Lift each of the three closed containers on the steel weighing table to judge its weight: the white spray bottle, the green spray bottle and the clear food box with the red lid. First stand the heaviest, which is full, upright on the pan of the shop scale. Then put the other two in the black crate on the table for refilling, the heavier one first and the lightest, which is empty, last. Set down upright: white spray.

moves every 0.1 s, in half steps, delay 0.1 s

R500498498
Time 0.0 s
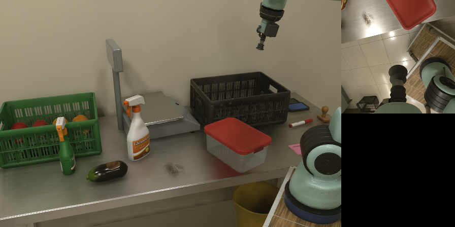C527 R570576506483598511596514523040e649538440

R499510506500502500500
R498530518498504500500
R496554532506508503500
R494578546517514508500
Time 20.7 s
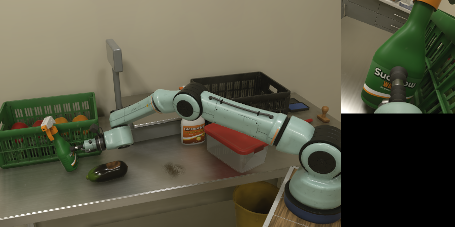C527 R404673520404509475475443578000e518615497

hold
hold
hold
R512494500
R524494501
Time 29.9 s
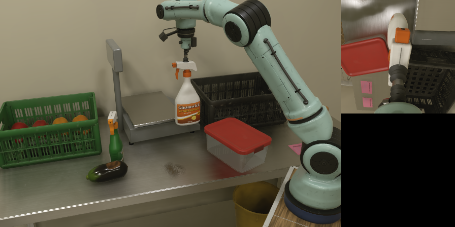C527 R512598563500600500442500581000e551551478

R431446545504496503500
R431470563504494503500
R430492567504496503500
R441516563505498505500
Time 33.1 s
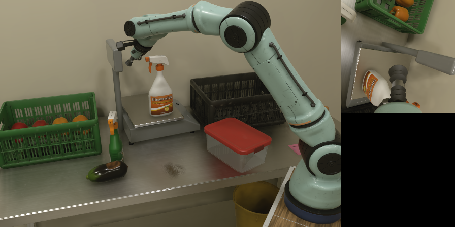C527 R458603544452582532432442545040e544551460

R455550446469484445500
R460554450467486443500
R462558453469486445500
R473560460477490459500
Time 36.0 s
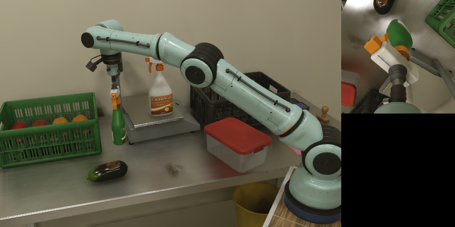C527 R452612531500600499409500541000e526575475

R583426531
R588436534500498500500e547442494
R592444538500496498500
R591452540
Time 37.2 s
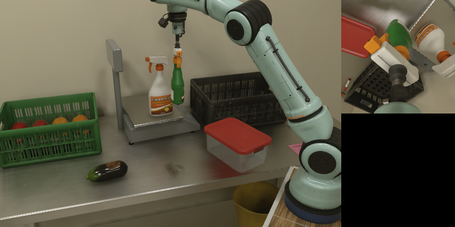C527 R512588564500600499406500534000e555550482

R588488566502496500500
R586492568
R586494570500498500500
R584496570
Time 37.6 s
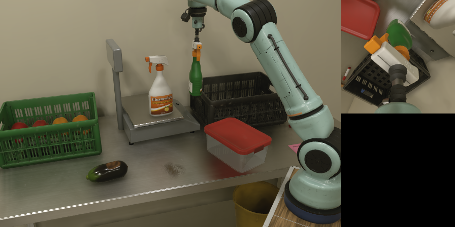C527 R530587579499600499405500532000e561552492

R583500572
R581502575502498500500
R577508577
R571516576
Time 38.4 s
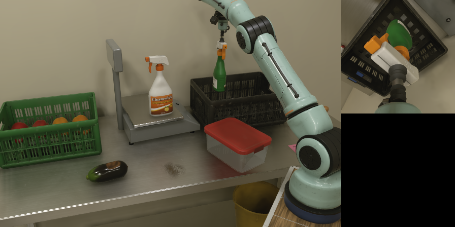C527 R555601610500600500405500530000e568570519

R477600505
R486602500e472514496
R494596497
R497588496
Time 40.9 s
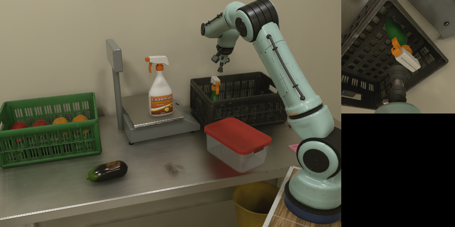C527 R555624591486592536406476525040e566546485

R526494382538500515500
R526504380511498506500
R526516382483496494500
R523526388456498482500
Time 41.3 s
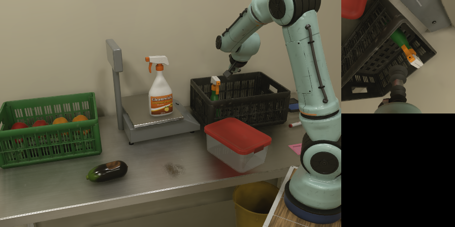C527 R560625565481587546407469520040e580534463

R522536394443498476500
R521544400441498476500
R517550416450500479500
R510554439466500485500
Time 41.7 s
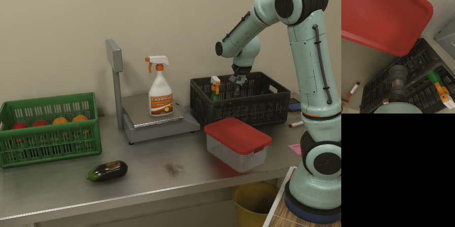C527 R564634544496600508404494527040e578534462

R507548461481500491500
R505536480
R503522494
R502508498498500500500
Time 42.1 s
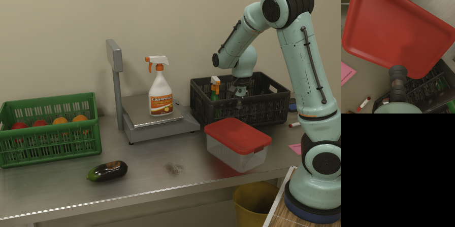C527 R565643539500600500404499527040e572537465

hold
hold
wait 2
R500516500500500500460
R500536502
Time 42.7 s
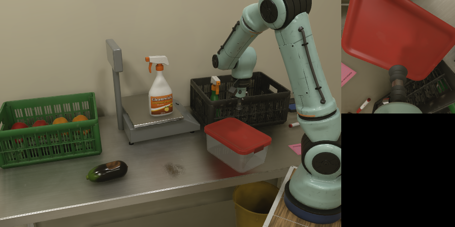C527 R565644539499600499404500527040e571537466

R502558502502500498500
R502574500
R502576500
R502568500
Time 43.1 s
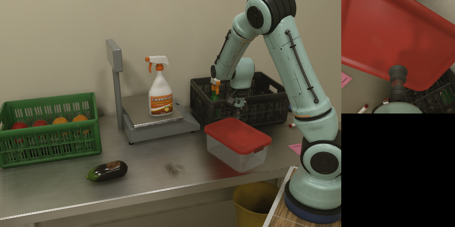C527 R565658540500600500404500527000e562544475

R502554498
R502542498
R502528498
R502516498
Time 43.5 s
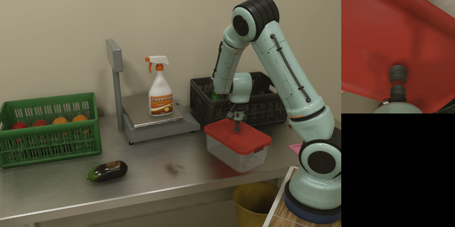C527 R565670540500600500404500527000e557549482

R502506498
hold
hold
R500482498
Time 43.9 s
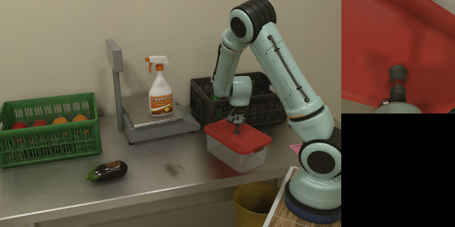C527 R565671540500600500404500527000e557549482

R502460498500498500500
R508432501500494500500
R514410502500490500500
R528400502500484500500
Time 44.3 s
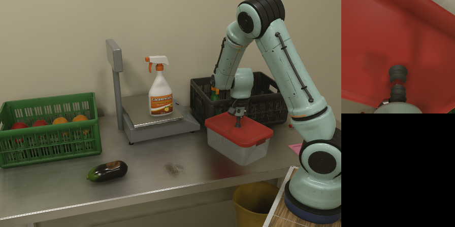C527 R566658540500600500403500523000e564542474

R542400504500478500500e571458453
R553404509500472500500
R559410514500468500500
R563418525500466500500
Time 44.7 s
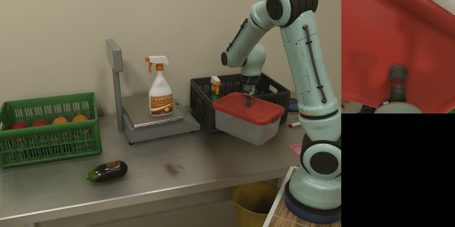C527 R577637542500600500400500502000e581534466

R562424534500466500500
R558430546500464500500
R553440557500464500500
R543452570500464500500
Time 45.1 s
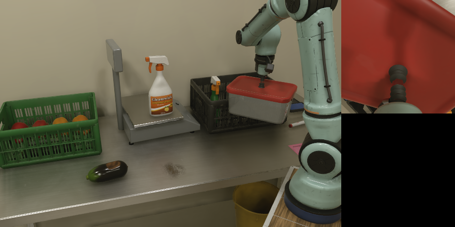C527 R590622552500600500403500474000e587533468

R534462581502464498500
R527470586502464498500
R520478591500464500500
R515484597500464500500
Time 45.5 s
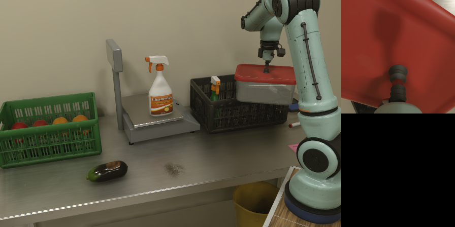C527 R596616572500600500414500448000e582539483

R513488601500464500500
R509492602502466500500
R504498605502466500500
R500502605502470500500
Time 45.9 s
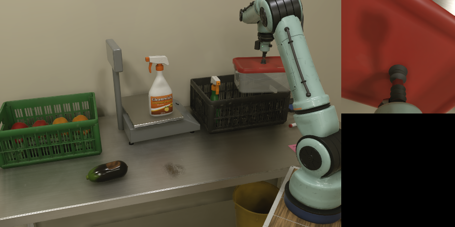C527 R597614595501600500431500427000e581550504

R498506605500474500500
R492512604500482500500
R487522599502488500500
R481542584
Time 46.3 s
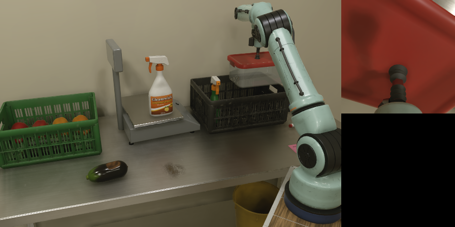C527 R596618618501600499443500418000e584569525

R477562568
R476582543
R483594520
R489598507e480532512
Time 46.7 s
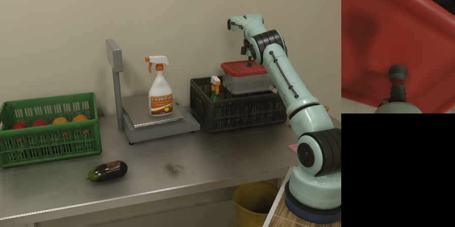C527 R591636628501600500444500417000e583584535

R494600501e480532512
R498594500e487530510
R500586498e490530511
R500570498
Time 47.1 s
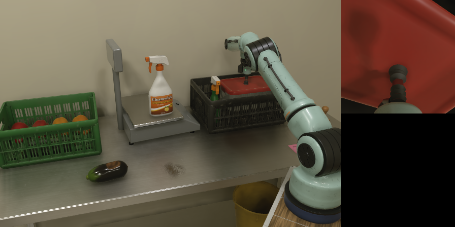C527 R590658629501600500444500417000e580591538

R500554498
R501536496
R501520496
R500506498
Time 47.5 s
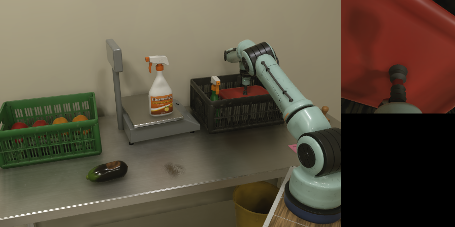C527 R590668629501600500444501417000e579595539

hold
hold
R500502498500500500530
hold
hold
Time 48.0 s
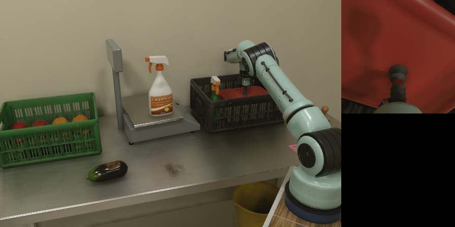C527 R590668629501600500444501417000e579595539

hold
hold
hold
R501484496
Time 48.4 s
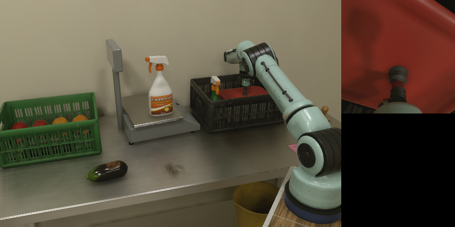C527 R590668629501600500444500417040e579595539

R501460496
R502430488506500501500
R503404476518500502500
R503390464534498504500
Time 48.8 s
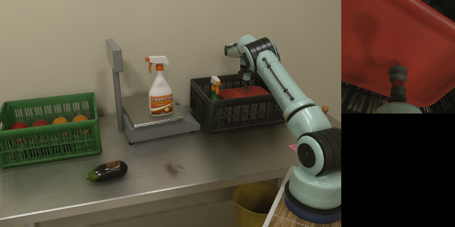C527 R590655627500600506444505417040e578584533

R504386456552500505500
R505386450562500504500e484364375
R505388446564500504500e497380370
R507392444558500506500e514400379
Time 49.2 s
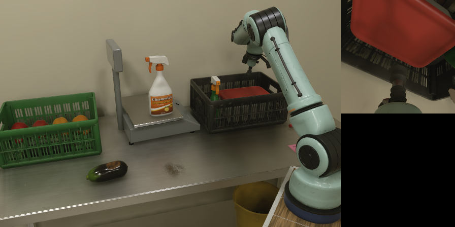C527 R591631617496588548443537426040e576554508

R507394444546500504500
R507404450534500503500
R506418458524500501500
R504438470516500502500
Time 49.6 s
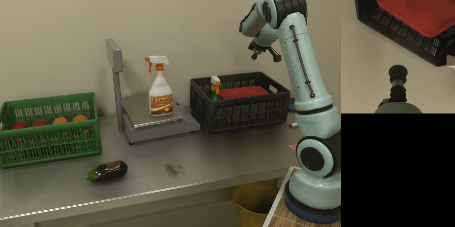C527 R592610607494571570442555439040e582540486

R503460480510500501500
R502478488506500501500
R501490494504500501500
hold
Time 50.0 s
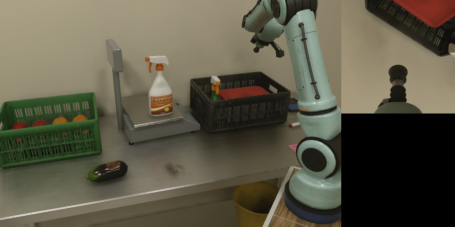C527 R592605604493567574442557442040e584538481

hold
R501498496
hold
hold
